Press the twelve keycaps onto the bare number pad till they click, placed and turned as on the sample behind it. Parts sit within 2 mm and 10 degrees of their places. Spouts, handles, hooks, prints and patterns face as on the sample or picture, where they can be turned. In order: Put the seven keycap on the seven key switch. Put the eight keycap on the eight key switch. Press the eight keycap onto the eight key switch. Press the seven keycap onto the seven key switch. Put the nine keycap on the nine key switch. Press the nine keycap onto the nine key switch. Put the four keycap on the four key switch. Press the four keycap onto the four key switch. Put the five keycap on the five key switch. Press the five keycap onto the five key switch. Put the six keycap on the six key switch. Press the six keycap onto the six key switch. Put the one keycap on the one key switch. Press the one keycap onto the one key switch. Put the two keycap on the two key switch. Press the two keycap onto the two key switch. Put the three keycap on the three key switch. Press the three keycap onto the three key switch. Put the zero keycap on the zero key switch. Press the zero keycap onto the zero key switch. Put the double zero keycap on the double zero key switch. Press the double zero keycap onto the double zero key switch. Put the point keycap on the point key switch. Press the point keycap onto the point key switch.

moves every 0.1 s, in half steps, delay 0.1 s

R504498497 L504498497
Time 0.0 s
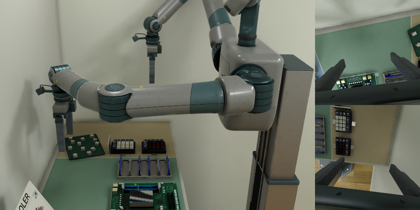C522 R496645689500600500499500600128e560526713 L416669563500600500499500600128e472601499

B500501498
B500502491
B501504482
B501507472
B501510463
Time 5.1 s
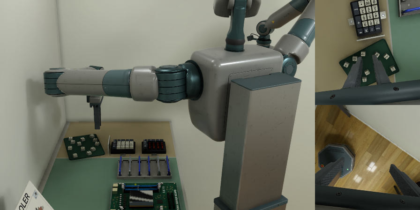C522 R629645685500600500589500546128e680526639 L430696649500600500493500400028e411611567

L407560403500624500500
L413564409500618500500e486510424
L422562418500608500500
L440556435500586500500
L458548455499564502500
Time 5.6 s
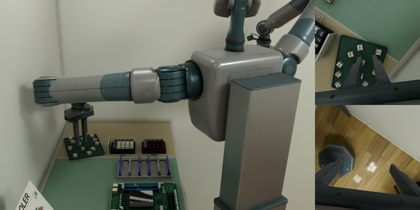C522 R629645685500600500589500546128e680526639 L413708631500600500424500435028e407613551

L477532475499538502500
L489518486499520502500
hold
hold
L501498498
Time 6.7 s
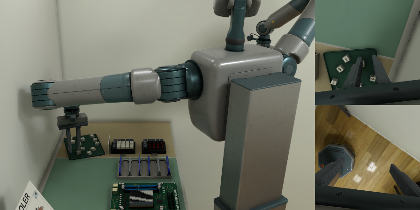C522 R629645685500600500589500546128e680526639 L408714626500600500409500459028e407615547

L517502542500514500500
L515512534500514500500
L510512520
hold
hold
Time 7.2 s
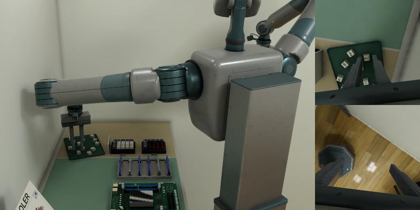C522 R629645685500600500589500546128e680526639 L410715632500600500406500466028e408616552

hold
hold
hold
hold
hold
hold
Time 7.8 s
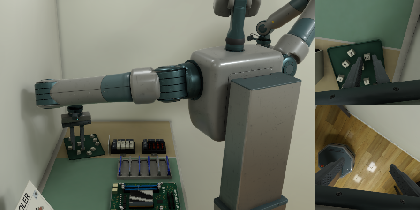C522 R629645685500600500589500546128e680526639 L411715633500600500406500467028e408616553

L502496496
hold
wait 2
L501514498
L501528498
L501534498
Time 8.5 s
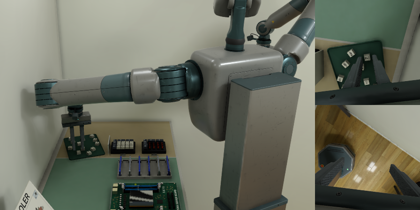C522 R629645685500600500589500546128e680526639 L411716632500600500406500467028e408616553

L500528500
L501518498
hold
hold
hold
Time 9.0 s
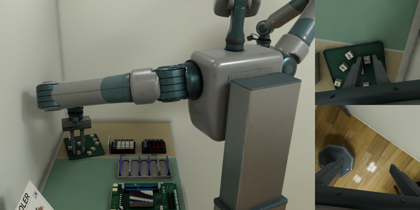C522 R629645685500600500589500546128e680526639 L411720632500600500406500467028e409619554

L501498498500500500487
hold
hold
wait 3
L501488498
L503472499500496500500
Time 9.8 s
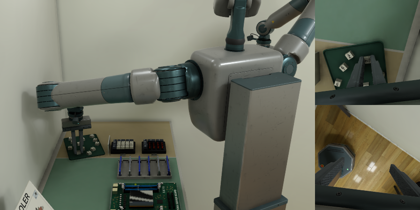C522 R629645685500600500589500546128e680526639 L411720632500600500406500467018e409619554

L512448499500478500500e495474497
L526430502500454500500
L552422503500426500500
L580424506500404500500
L603438508500390500500
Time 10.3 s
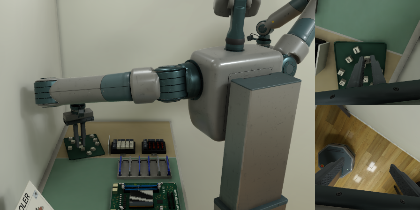C522 R629645685500600500589500546128e680526639 L413712633500600500413500450018e408615553

L618450509500384500500e505494527
L625466508498382499500e509512536
L629476510498382499500e516544537
L632484509498380499500e522564542
L632490509500380500500e525560550
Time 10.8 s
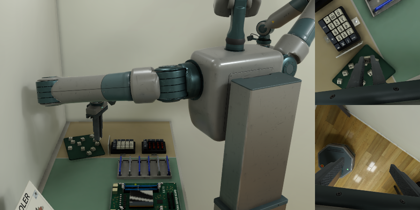C522 R629645685500600500589500545128e680526639 L435703635500600500469500405018e408615556

L631494510500380500500
L632496509500380500500
L632498511501380498500
L636502509501378498500
L635506510501376498500
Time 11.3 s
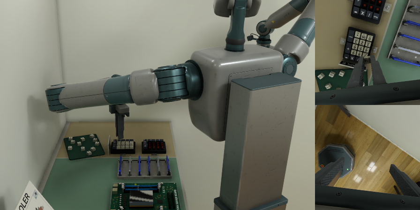C522 R629645685500600500589500546128e680526639 L460701637499600500544500410018e413625566

L638510509501374498500
L633514510500378500500e560554583
L625520508500386500500e562550579
L604524506500402500500e554546562
L578530505501426498500e546544543
